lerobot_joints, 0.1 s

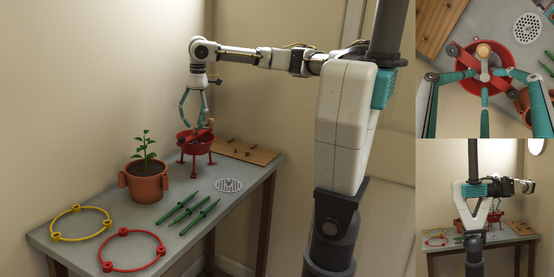R joints 76 52 -73 94 82 -95 -57, 621 -333 1004, 1 2 -100, -13 99 2, 39, tips 0 -26 200, 22 13 199, -22 13 199. Torso joints 430. Base. Camera -114 751 1488, 49 -78 -38, -84 -54 2
{"j1.pos": 76.4, "j2.pos": 51.7, "j3.pos": -73.1, "j4.pos": 93.5, "j5.pos": 81.6, "j6.pos": -95.1, "j7.pos": -57.4, "grip.pos": 22, "thumb_x.pos": 0.0, "thumb_y.pos": -25.8, "thumb_z.pos": 199.7, "index_x.pos": 22.2, "index_y.pos": 12.8, "index_z.pos": 199.5, "middle_x.pos": -22.4, "middle_y.pos": 12.9, "middle_z.pos": 199.1, "t1.pos": 430.2, "forward.pos": 0.0, "left.pos": 0.0, "turn_left.pos": 0.0}

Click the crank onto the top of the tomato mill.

{"j1.pos": 79.2, "j2.pos": 57.7, "j3.pos": -72.3, "j4.pos": 106.5, "j5.pos": 79.3, "j6.pos": -94.8, "j7.pos": -50.8, "grip.pos": 29, "thumb_x.pos": 0.0, "thumb_y.pos": -31.3, "thumb_z.pos": 199.8, "index_x.pos": 27.1, "index_y.pos": 16.1, "index_z.pos": 199.4, "middle_x.pos": -27.2, "middle_y.pos": 15.3, "middle_z.pos": 200.0, "t1.pos": 429.6, "forward.pos": 0.1, "left.pos": 0.0, "turn_left.pos": 0.0}
